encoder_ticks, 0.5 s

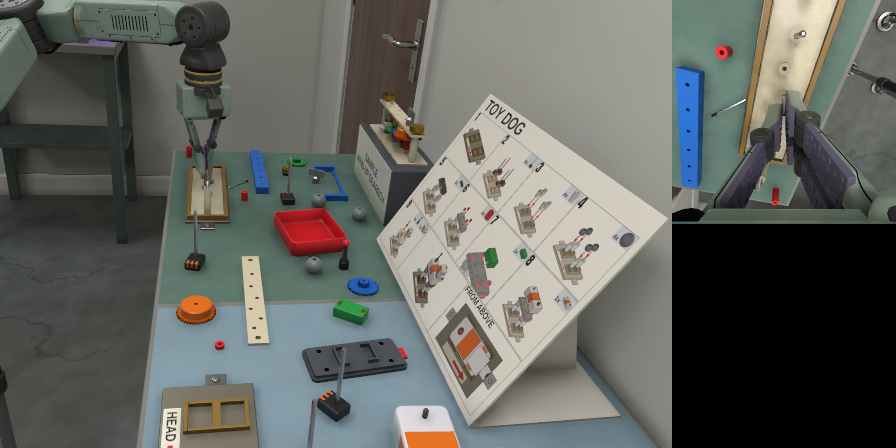R joints -107 103 74 120 71 96 42, 508 276 61, 0 1 -100, -85 -52 -1, 3. Torso joints 544. Base. Camera 814 -733 497, -5 89 -46, 99 10 10
829,3223,2894,3418,2855,3144,2531,3,544,0,0,2048

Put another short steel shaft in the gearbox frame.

830,3219,2901,3421,2861,3140,2530,0,543,0,0,2048
